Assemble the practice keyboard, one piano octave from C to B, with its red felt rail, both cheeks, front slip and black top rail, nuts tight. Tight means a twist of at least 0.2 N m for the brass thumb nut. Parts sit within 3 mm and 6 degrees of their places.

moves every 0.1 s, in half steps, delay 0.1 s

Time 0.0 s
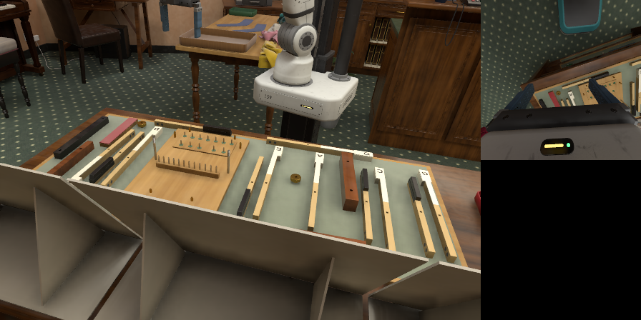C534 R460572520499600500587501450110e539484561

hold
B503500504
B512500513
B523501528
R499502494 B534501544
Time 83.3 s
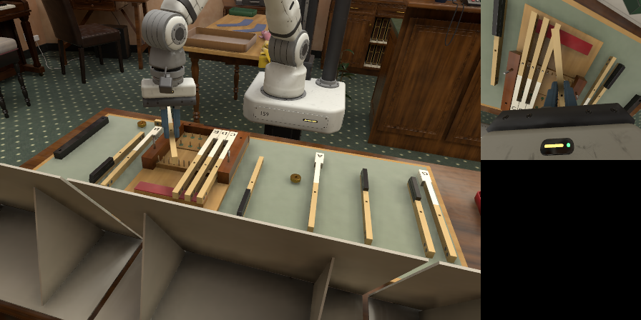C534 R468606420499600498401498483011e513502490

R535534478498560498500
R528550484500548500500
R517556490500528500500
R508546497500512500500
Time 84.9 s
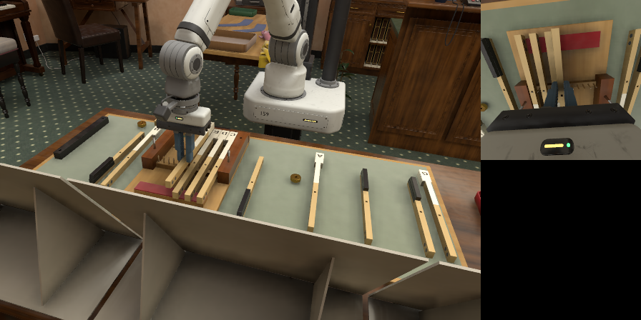C534 R474619417499600497403500525011e514505483

R500508500500498500500
R500510500
R500510502
R500510500
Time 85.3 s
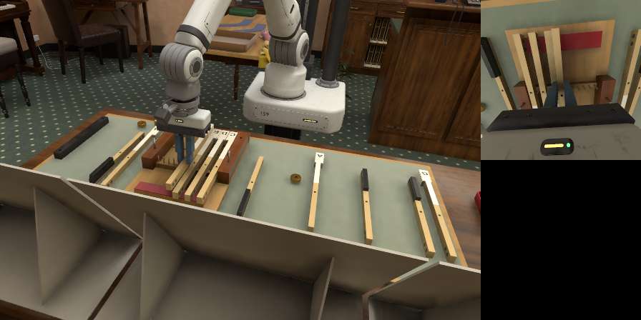C534 R475621417499600497403500524011e513506483

R500510500
R500510500
R500510500
R500508500
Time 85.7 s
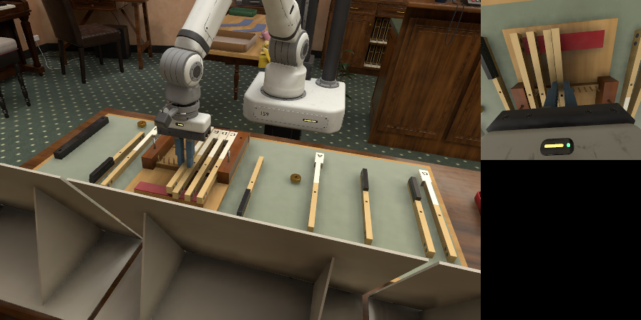C534 R475623417499600497403500524011e513507482

hold
hold
R500502500500500500514
R500502500500500500506
hold
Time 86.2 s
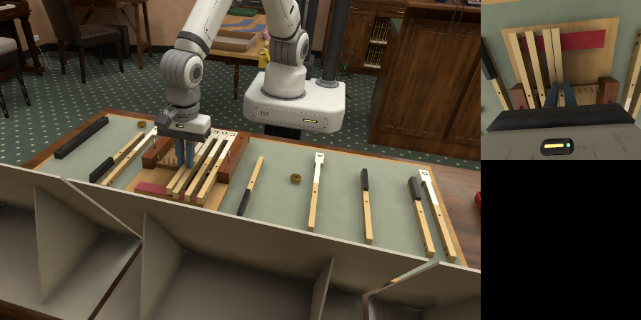C534 R474624417499600497403500524012e512507481

hold
hold
hold
hold
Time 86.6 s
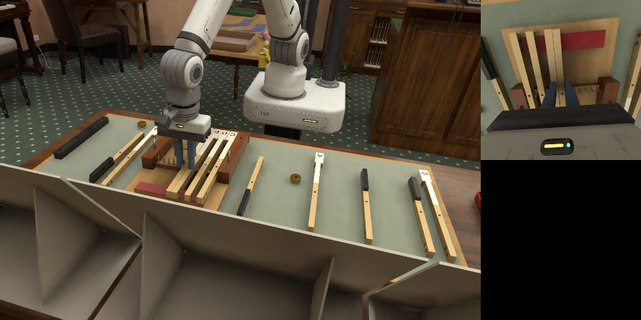C534 R475624417499600497403500524018e512507481

hold
R504478501500498500500
R516460498500490500509
R550456488500468502500
R583474481502448502500
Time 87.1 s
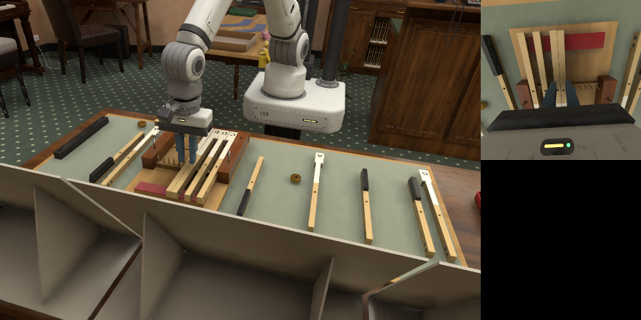C534 R476620416499600497402500522017e514506483

R604490473502434502500
R608498474502432500500
R608498476500432500500
R608500476500432500500
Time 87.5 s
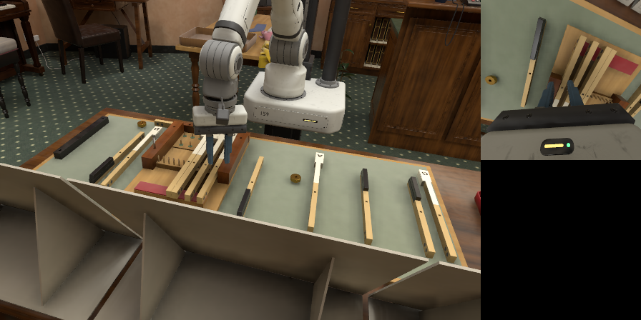C534 R497617411499600498403498475026e523502483

R608500474500430500500
R606500474502430500500
R606500474502432500500
R608500474502432500500
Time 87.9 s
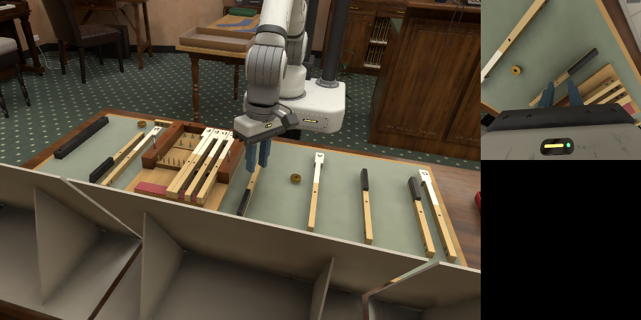C534 R519617406499600498426498433026e533502481

R608500474500432498500
R608500476500430498500
R608500476500430500500
R608498474500432500500
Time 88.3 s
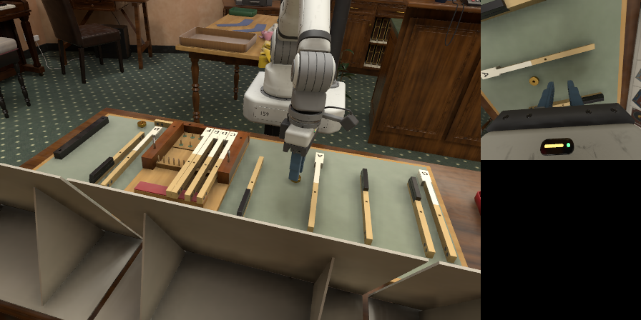C534 R541617401499600499466498406026e543503478

R608498474500432500500
R606500474502432498500
R608500474502432500500
R608500474500432500500
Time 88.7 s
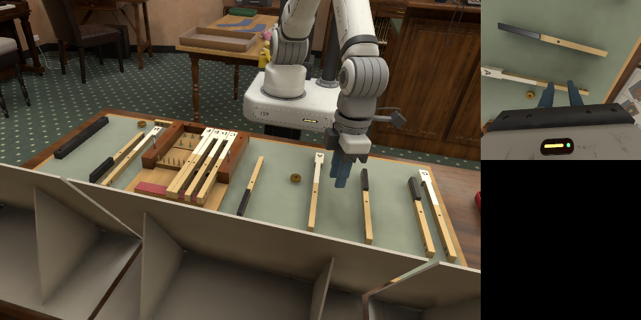C534 R563617396499600499514499401026e553506474

R608500476500430498500
R606500476500430498500
R608500474500432498500
R608500474500432500500
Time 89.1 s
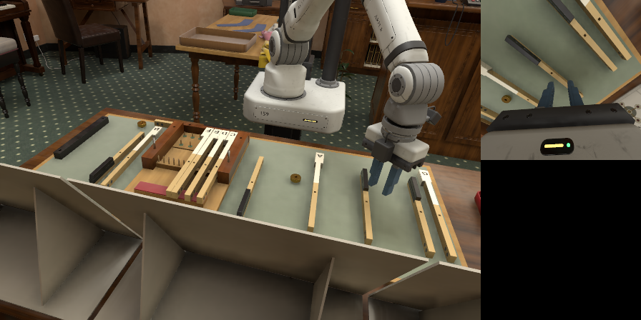C534 R584617391500600499558500419026e563511470

R608500474500432500500
R606502474500432498500
R600512475500436498500
R587524479500444498500
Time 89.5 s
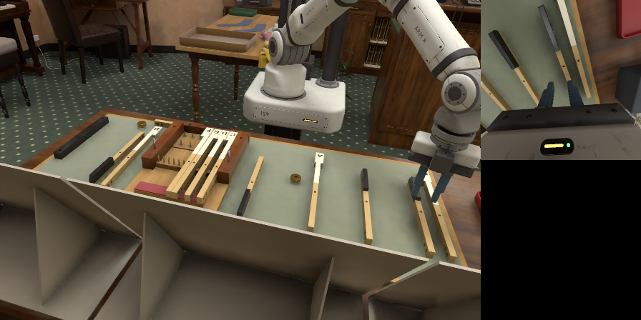C534 R606617386500600500589500455026e574519466

R556536487500464500500
R527538493500484500500
R504526499
hold
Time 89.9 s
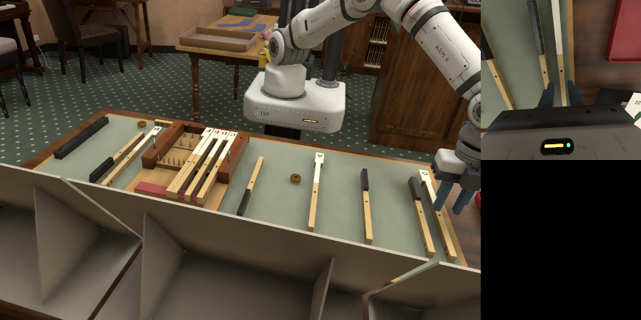C534 R616624383499600500597501475026e581528462

R500500500
hold
hold
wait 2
R500512498
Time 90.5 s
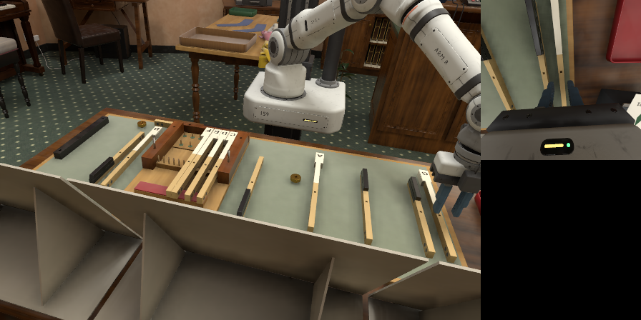C534 R616624383500600500597500475026e581529461

R503526494500498500500
R503534494
R503532496
R500526498
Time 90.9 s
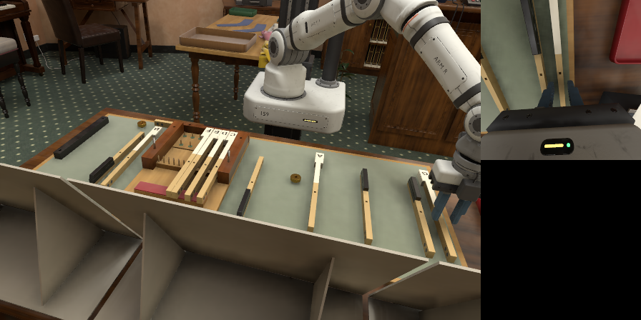C534 R617629382500600500597500476026e582532460

R500522498
hold
R500504500
hold
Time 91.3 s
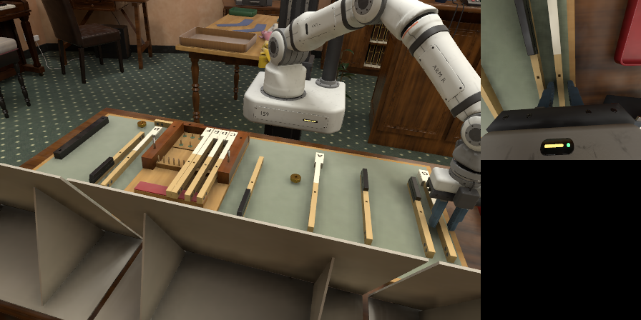C534 R617633382500600500597500476026e582534458

R500498502500500500474
hold
hold
R500500500
hold
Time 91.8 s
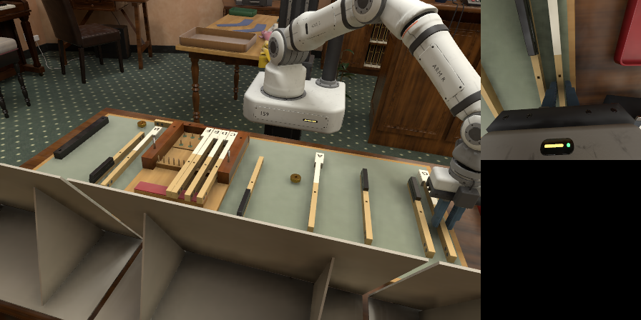C534 R617633382500600500597500476013e582534459

hold
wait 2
R500476500
R500450500
R498422502
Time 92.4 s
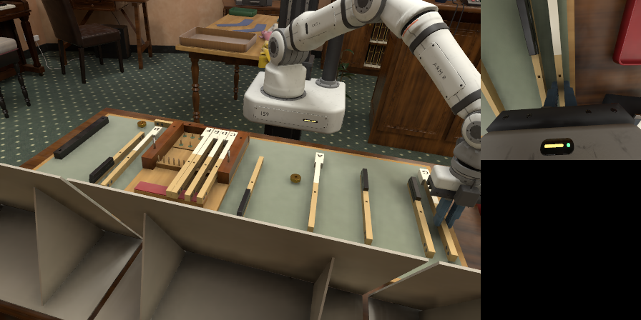C534 R617632382500600500597500476011e582533459

R490410503
R471408506
R448416513
R421440520
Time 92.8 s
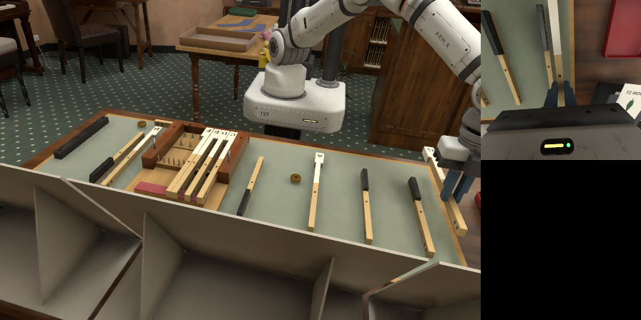C534 R613613383500600500597500476011e579525463

R402464525
R389486528
R385494529
R385498529
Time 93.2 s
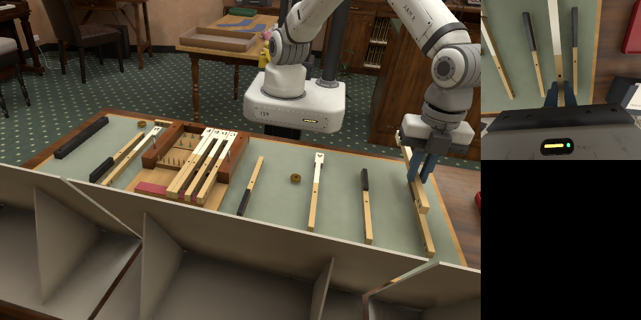C534 R596607387500600500597500476011e569513469

R385500527
R385500527
R385500529
R385498529
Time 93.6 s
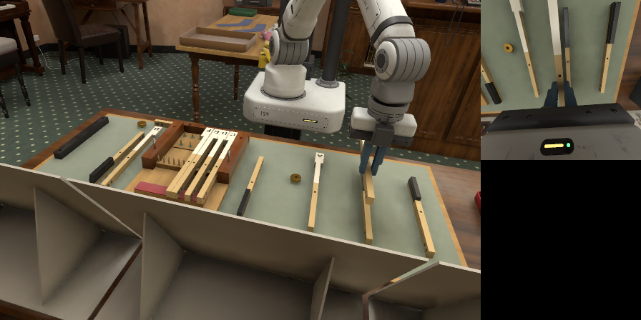C534 R570607393500600500597500476011e558506475

R385498529
R385498527
R385500527
R385500529
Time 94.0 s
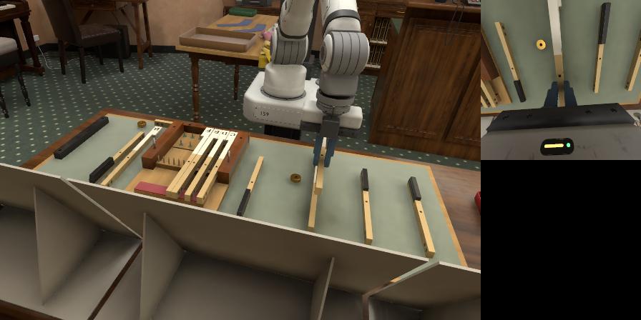C534 R547607399500600500597500476011e548502479

R387500529500500500500
R387498529
R385498527
R385498527
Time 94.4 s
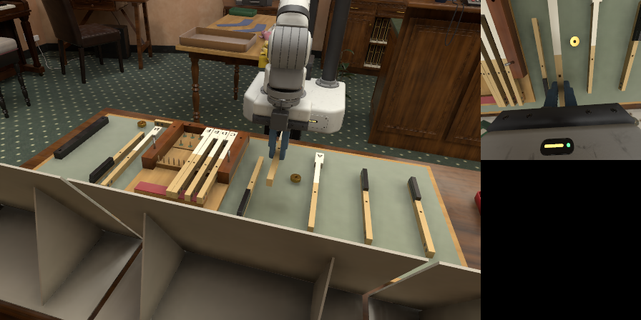C534 R524607405501600500597500476011e538500483

R385500527
R385500527
R385498527
R385498527
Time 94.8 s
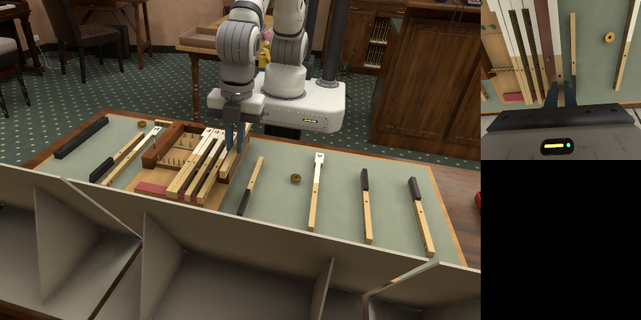C534 R500607410500600500597500476011e528500485

R387500529
R389506528
R396514525
R419536520
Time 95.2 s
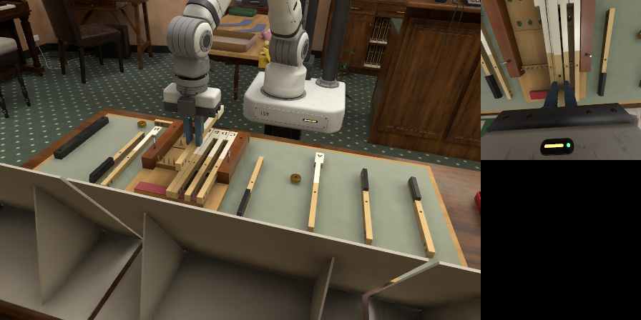C534 R478607416500600500597500476011e518502486

R448554513
R475558507
R490546503
R500528502
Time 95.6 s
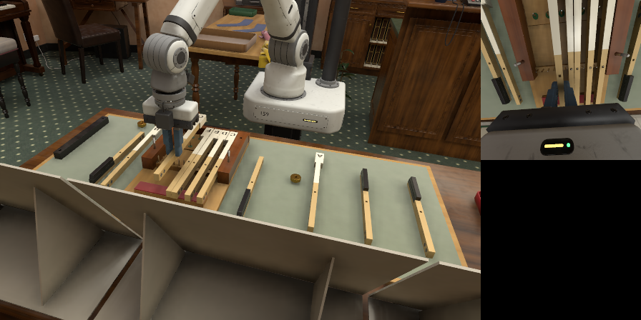C534 R468617418500600501597500476011e511507484

hold
R502500500
hold
hold
hold
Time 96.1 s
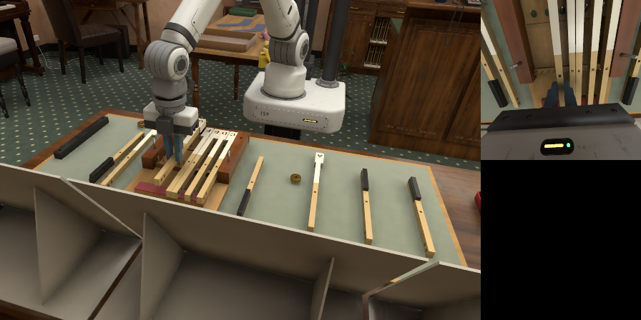C534 R468620418500600500597500476011e510508482

hold
R500500500
R500504498
R500506498
R500508498
R500508500
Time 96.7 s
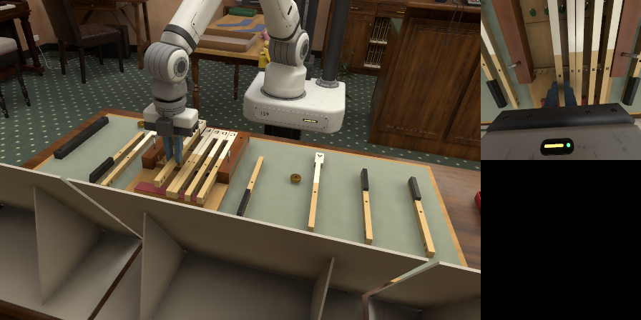C534 R468621418500600500597500476011e510508482

R500510500
R500510500
R500510500
R500508500
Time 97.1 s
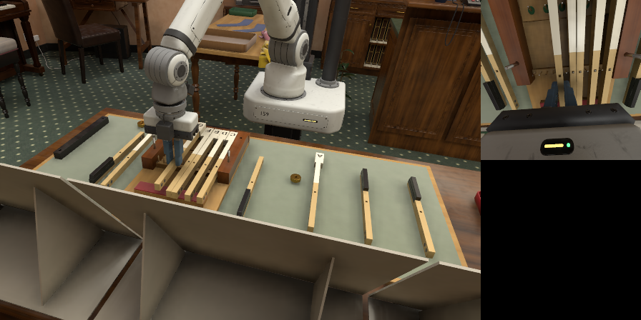C534 R468623417500600500597500476011e509509481

R500508500
R500508500
R500510500
R500510500
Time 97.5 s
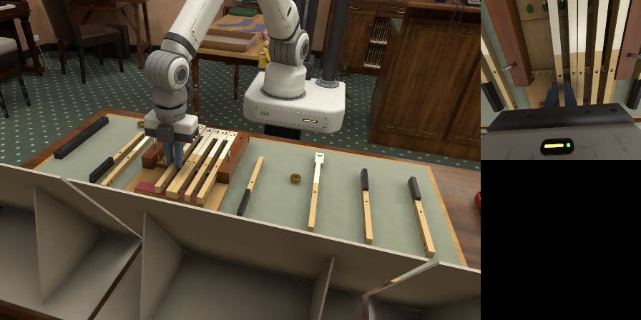C534 R468625417500600500597500476011e509510480

R500510500
R500506500
hold
hold
R500502500498500500515
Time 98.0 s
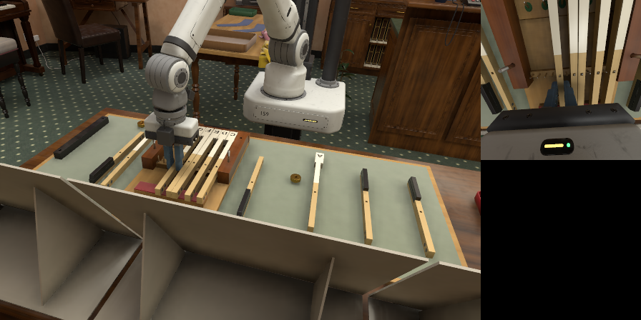C534 R468626417500600500597500476011e508511480

R500502500498500500506
hold
hold
R502500500
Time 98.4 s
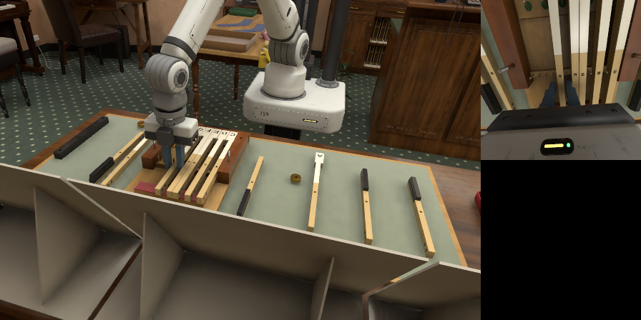C534 R468626417500600500597500476019e508511480

hold
hold
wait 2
R504476501
R514456498500500500509
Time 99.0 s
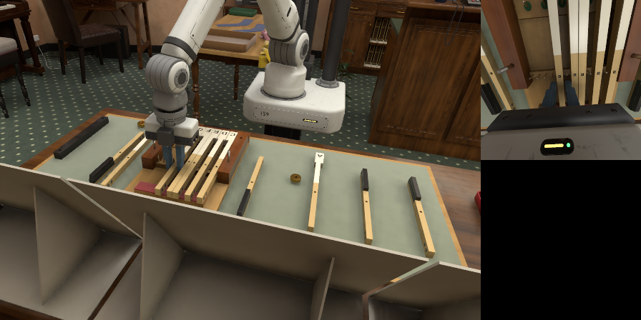C534 R468626417500600500597500476017e508511480

R548452490
R583468483
R608486476
R614496475
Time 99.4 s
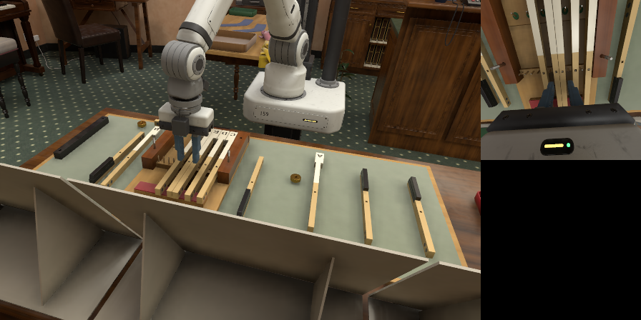C534 R479618415500600500597500476026e514506482

R616500477
R616500475
R616500475
R616498475
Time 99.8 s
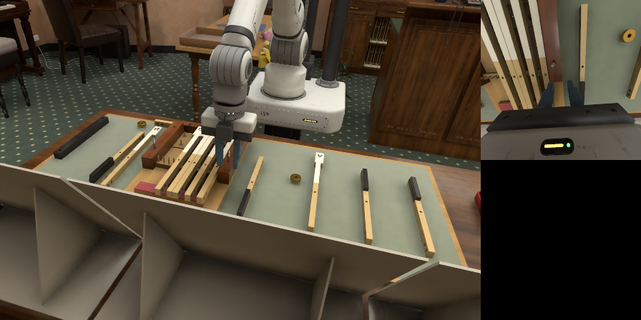C534 R500618411500600500597500476026e525503481

R616500477
R616500477
R616500475
R614500475
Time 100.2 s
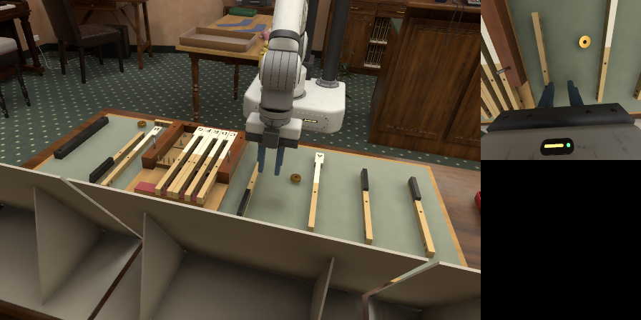C534 R523618406500600500597500476026e536503479

R612504476
R602512479
R569526485
R533538492
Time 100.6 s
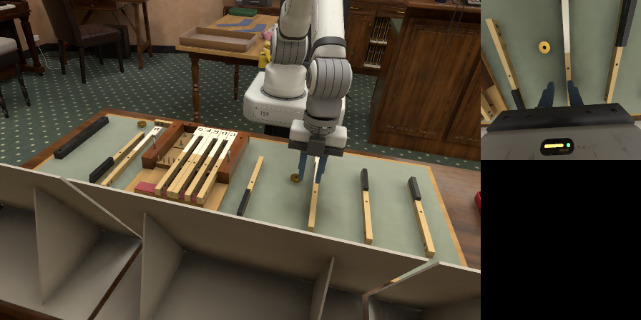C534 R548620400500600500597500476026e546504476

R508528497
hold
R500500500
hold
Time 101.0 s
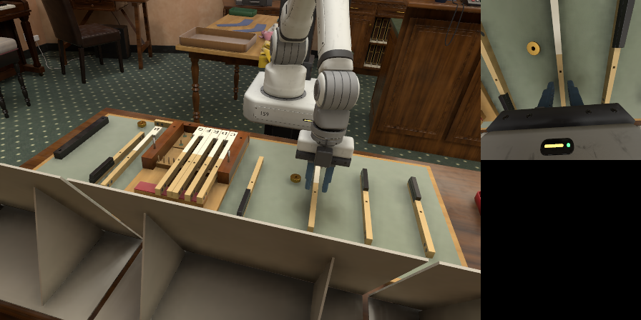C534 R550624400500600500597500476026e548507473

hold
R500500502502500500500
hold
hold
hold
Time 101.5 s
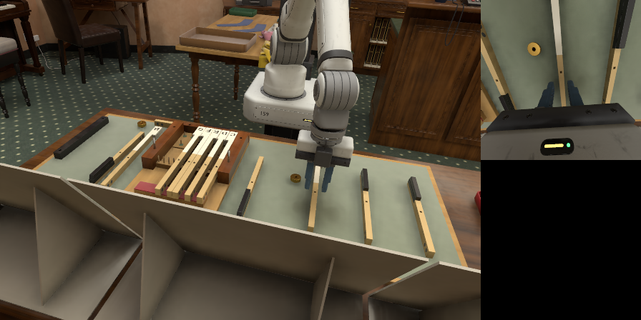C534 R550625400500600500597500476026e548507472

R500512498
R501526496
R501534496
R502532498
